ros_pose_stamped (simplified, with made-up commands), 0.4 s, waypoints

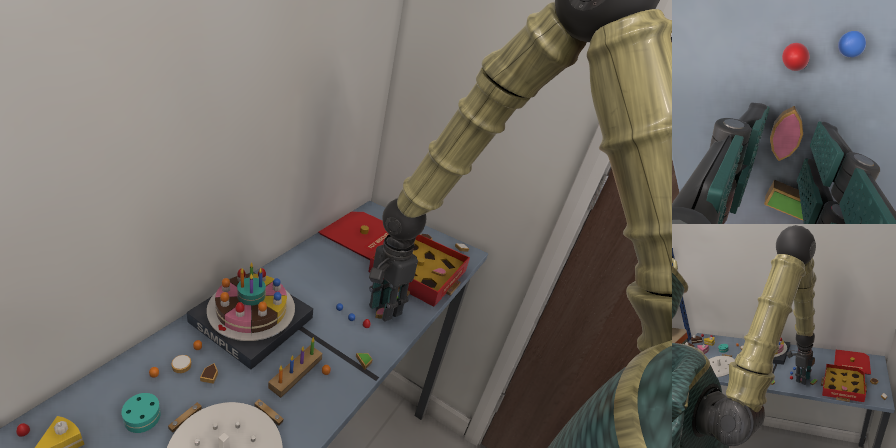R 582 -309 28, -1 0 -100, 96 -27 -1, 35. Base. Camera 224 387 714, 51 -67 -53, -75 -65 10
pose: {position: {x: 0.5821, y: -0.3091, z: 0.0280}, orientation: {x: -0.795, y: -0.606, z: 0.003, w: 0.001}}
gripper: {position: 0.0348}
base: {forward: 0.0000, left: 0.0000, turn_left: 0.000}

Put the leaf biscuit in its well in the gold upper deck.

pose: {position: {x: 0.5823, y: -0.3097, z: 0.0240}, orientation: {x: -0.796, y: -0.606, z: 0.003, w: 0.000}}
